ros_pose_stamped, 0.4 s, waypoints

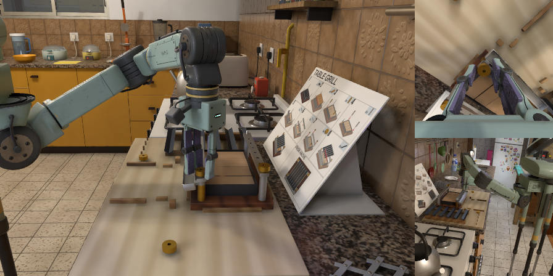R 640 -233 104, 0 0 -100, -52 86 0, 33. Base. Camera 481 -860 401, 25 91 -34, 97 -26 1
pose: {position: {x: 0.6397, y: -0.2330, z: 0.1042}, orientation: {x: 0.268, y: -0.964, z: 0.000, w: 0.001}}
gripper: {position: 0.0334}
base: {forward: 0.0000, left: 0.0000, turn_left: 0.000}

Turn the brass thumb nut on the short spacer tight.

pose: {position: {x: 0.6399, y: -0.2332, z: 0.1043}, orientation: {x: 0.615, y: -0.789, z: 0.000, w: 0.001}}
gripper: {position: 0.0154}
base: {forward: 0.0000, left: 0.0002, turn_left: 0.000}
